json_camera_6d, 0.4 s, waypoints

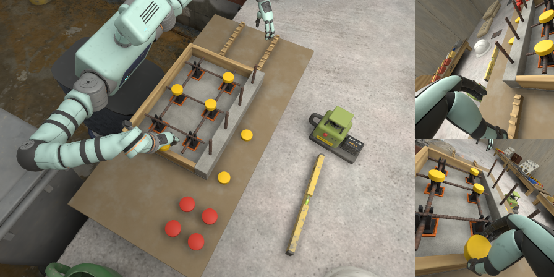R -151 18 1017, -16 28 95, 92 -32 25, 39, tips 13 13 104, 18 65 105, 3 64 105. L 221 -432 1193, 0 48 88, -44 -79 43, 66, tips 13 0 105, 18 -79 105, 3 -79 105. Base. Camera 1217, 0 -47 -88
{"right": {"position": [-0.151, 0.018, 1.017], "rotation": [-0.370, -0.905, 0.207, 0.915, -0.318, 0.248], "gripper": 0.039, "thumb": [0.013, 0.013, 0.104], "index": [0.018, 0.065, 0.105], "middle": [0.003, 0.064, 0.105]}, "left": {"position": [0.221, -0.432, 1.193], "rotation": [-0.899, 0.384, -0.211, -0.438, -0.791, 0.426], "gripper": 0.066, "thumb": [0.013, 0.000, 0.105], "index": [0.018, -0.079, 0.105], "middle": [0.003, -0.079, 0.105]}, "base": [0.000, 0.000, 0.000]}

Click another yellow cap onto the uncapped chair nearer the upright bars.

{"right": {"position": [-0.075, -0.023, 1.039], "rotation": [-0.483, -0.844, 0.233, 0.846, -0.381, 0.373], "gripper": 0.025, "thumb": [0.014, 0.029, 0.102], "index": [0.017, 0.054, 0.103], "middle": [0.003, 0.059, 0.104]}, "left": {"position": [0.223, -0.433, 1.200], "rotation": [-0.898, 0.386, -0.209, -0.439, -0.792, 0.424], "gripper": 0.067, "thumb": [0.013, 0.000, 0.105], "index": [0.018, -0.080, 0.106], "middle": [0.003, -0.079, 0.105]}, "base": [0.000, 0.000, 0.000]}
